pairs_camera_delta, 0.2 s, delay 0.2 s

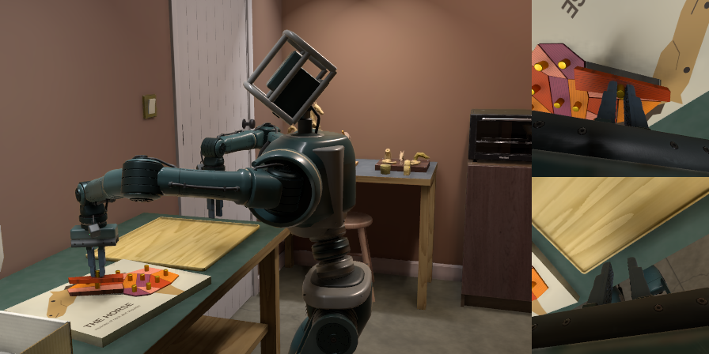R -158 115 1850, 1 98 19, 66 -16 74, 22. L -435 244 1527, 2 98 19, -100 4 -6, 12. Base. Camera 616, -2 -98 -20

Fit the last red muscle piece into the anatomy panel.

R: position x=+55 y=-28 z=+50 rotation rx=+0.1 ry=+0.0 rz=-0.4 | L: position x=-2 y=+7 z=+2 rotation rx=+0.1 ry=-0.5 rz=+0.2 grip=-12
